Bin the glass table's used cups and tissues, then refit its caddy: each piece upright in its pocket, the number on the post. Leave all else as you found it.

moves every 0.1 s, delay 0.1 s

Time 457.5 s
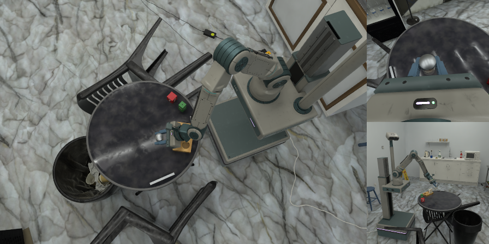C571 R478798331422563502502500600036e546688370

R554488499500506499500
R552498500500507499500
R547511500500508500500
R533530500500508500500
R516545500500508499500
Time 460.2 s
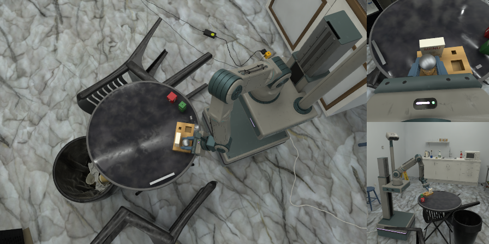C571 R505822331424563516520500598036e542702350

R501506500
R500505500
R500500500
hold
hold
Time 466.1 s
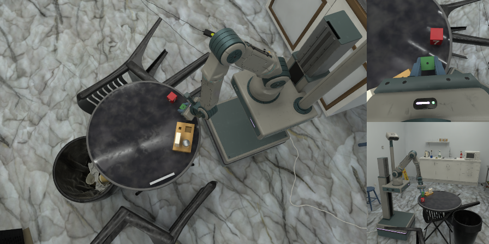C571 R505819376450580534555499584029e543688379

R506492464500482500500
R507492464500482500500
R507491465499482500500
R507493466499483500500
R505500474500486500500
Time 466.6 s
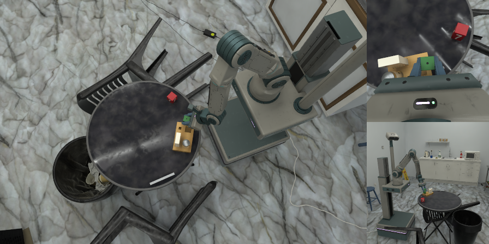C571 R509815358442580516527500596029e548685375

R503506482500491500500
R501508491500495500500
R501506497
hold
R500501501
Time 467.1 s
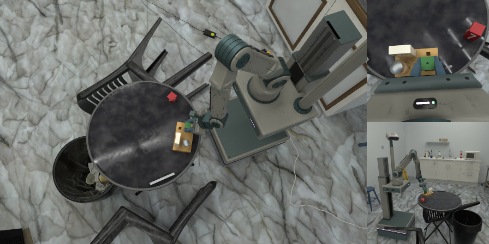C571 R510817351441580509515500599029e547686372

hold
hold
R500500500
R501501500500501500500
R502503500
R502505500500501500500
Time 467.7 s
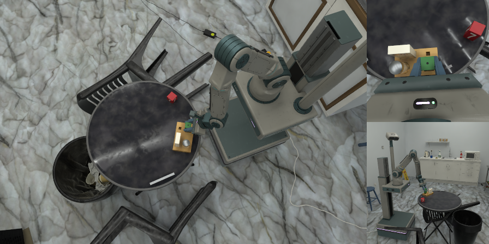C571 R510817351441580510516500599029e547687372

R501505500
R500505500
R500505500
R500506500
R500506500
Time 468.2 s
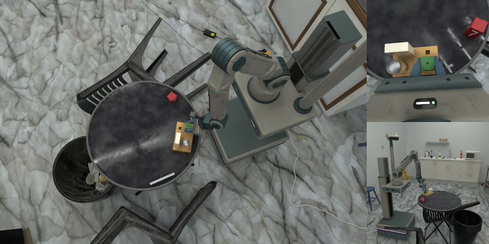C571 R511820351441580510516500599029e544689371

R500506500
R500506500
R500506500
R500506500
R500505500
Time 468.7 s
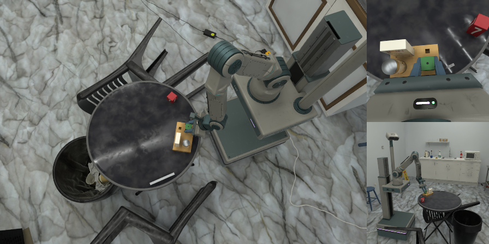C571 R511823351441580510516500599029e542692370

R500505500
R500506500
R500500500
hold
hold
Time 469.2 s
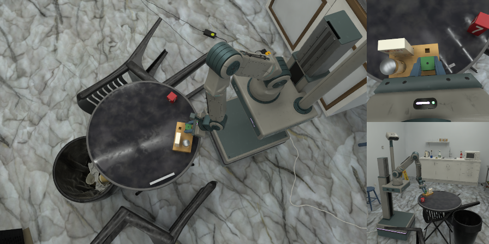C571 R510824351441580510516500599029e540693370

hold
hold
hold
R500500500500500500515
hold
hold
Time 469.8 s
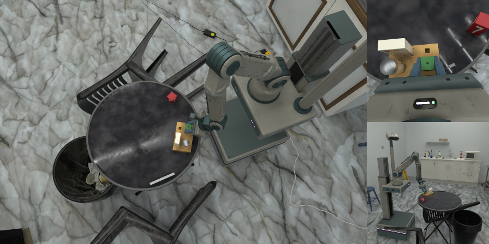C571 R511824351441580510516500599044e540693370

hold
R500499500
R500493500
R500486500
R500475500
R499467499502497500500
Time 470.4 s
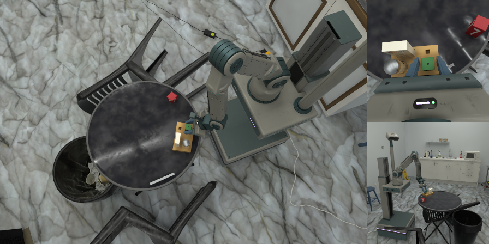C571 R511821351441580510516500599044e543691370

R497464494512486501500
R494466489522474502490
R491471483528468503500
R489476482529466504500
R488484478530466504500
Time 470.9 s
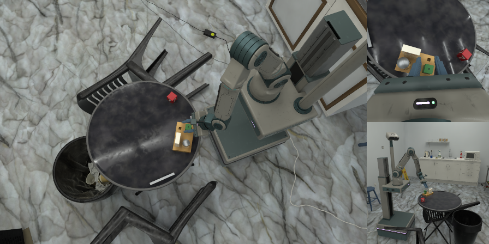C571 R508804347434575511482470594034e558679370

R487490475530466504500
R486497471530466503500
R486501469529465503500
R485504468529465504500
R486505467529466504500
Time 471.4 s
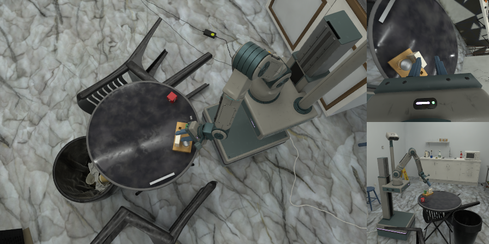C571 R501801333425566504442431543034e560681361

R486505468529466504500
R486505467529466503500
R486504468529466503500
R486505467529465504500
R487505467529465504500
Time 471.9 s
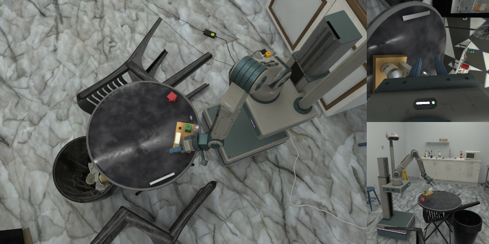C571 R493804316422562491443424468034e558687352

R487506468529466503500
R488507468529466503500
R489510470529465504500
R491515473529465504500
R492520477529466504500
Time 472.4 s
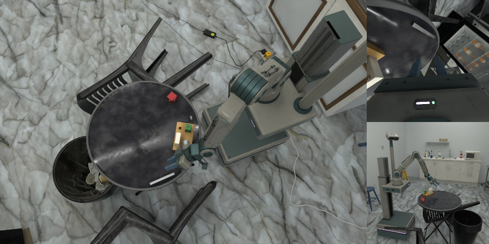C571 R487808301428566478486454412034e559691344

R493524480528467504500
R494528484526469503500
R496530488521476502500
R498530493514484502500
R499523497507492501500
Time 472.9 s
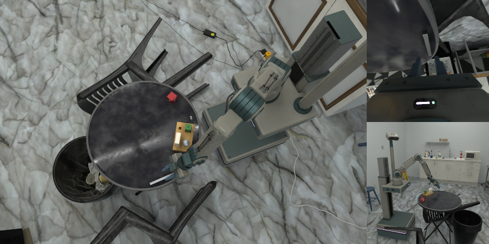C571 R484821292438574474535496406034e558701333

R499513499
R500505500
hold
hold
hold
R502504500
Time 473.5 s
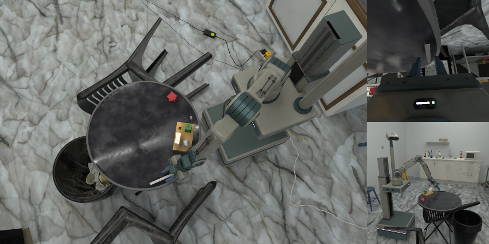C571 R484826292438574474539500408034e556706331

R504511501
R505515501
R503512501
R501507500
R500503500
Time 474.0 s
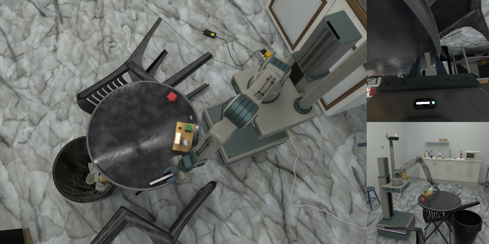C571 R485831292438574474539500408034e555709329

R500502500
hold
R500502500500500500466
hold
R501501498
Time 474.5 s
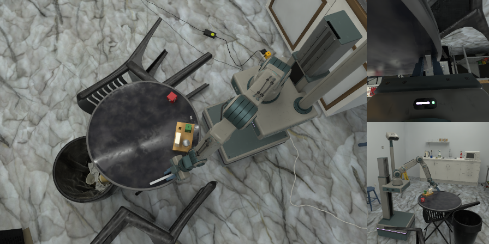C571 R485832293438574474539500408011e554710329

hold
hold
hold
R500492501500501499500
R501482504498503497500
R504471514493510491500
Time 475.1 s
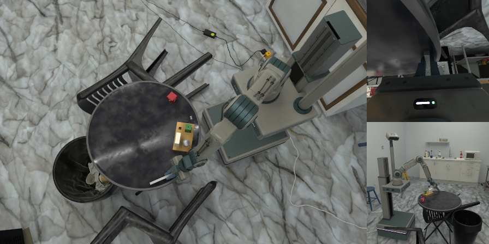C571 R486830292438575474538500408011e555709329

R507467527488517484500
R509468536483523479500
R511471540481527476500
R512474541480528474500
R512473541480528473500
